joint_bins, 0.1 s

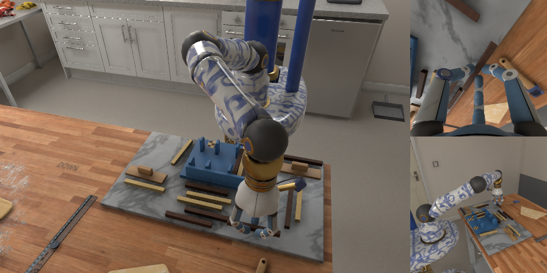R joints -158 -64 -110 72 -59 81 42, 618 111 54, 0 0 -100, 100 1 0, 15, tips 0 -16 147, 12 8 146, -13 8 146. Torso joints 562. Base. Camera 1013 133 625, -74 -24 -63, -29 96 -3

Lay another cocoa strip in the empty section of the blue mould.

137 133 135 139 129 130 111 20 128 128 128 128 128 128 128 128 128 128 128 128 128
